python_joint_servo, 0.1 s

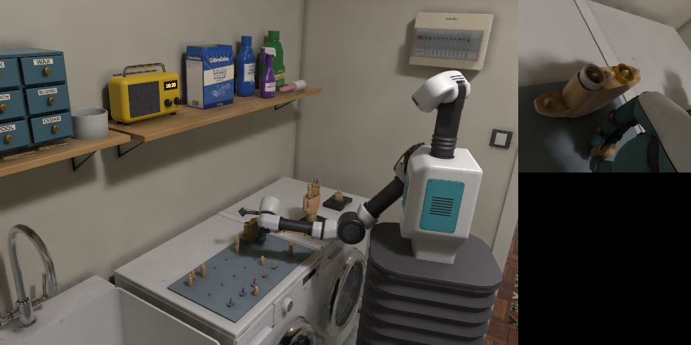R joints 33 -7 60 -41 -84 76, 564 -270 887, -2 0 -100, 31 -95 -1, 10, tips 15 34 124, 24 57 126, 6 61 125, -10 40 61, -21 40 56. Torso joints 430. Base. Camera 219 1227 1761, 22 -91 -35, -97 -25 3
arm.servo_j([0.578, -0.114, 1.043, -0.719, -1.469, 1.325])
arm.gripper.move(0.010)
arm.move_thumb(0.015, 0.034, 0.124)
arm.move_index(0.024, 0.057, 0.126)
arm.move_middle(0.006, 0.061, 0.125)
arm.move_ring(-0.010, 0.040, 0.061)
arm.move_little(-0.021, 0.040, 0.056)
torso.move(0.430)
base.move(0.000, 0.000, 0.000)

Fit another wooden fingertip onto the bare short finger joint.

arm.servo_j([0.603, -0.115, 1.111, -0.655, -1.541, 1.128])
arm.gripper.move(0.000)
arm.move_thumb(0.016, 0.044, 0.121)
arm.move_index(0.022, 0.052, 0.124)
arm.move_middle(0.006, 0.056, 0.123)
arm.move_ring(-0.010, 0.040, 0.058)
arm.move_little(-0.021, 0.039, 0.054)
